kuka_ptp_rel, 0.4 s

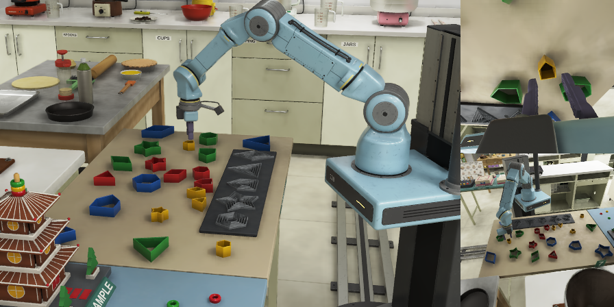R joints 32 53 -13 82 0 55 -59, 523 -389 854, 0 0 -100, -11 -99 0, 36. Torso joints 512. Base. Camera 919 1495 1527, -25 -90 -36, -96 27 0

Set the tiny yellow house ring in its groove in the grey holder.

PTP_REL {A1 0.11, A2 0.82, A3 0.26, A4 0.35, A5 0.58, A6 -1.41, A7 0.30}
